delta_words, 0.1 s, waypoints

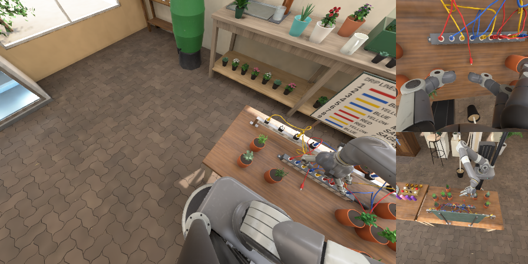R 583 670 156, 15 99 0, 73 -11 -68, 24, tips 0 -25 158, 30 125 157, 0 23 160, -30 123 159. Base. Head 35 61. Camera 858, 0 87 49, 100 0 0

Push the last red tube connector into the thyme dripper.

R right 20 down 47 near 31 tipnear 8 ccw 10 tipleft 5 open 1t500500500m500500500r500502498 B500500500
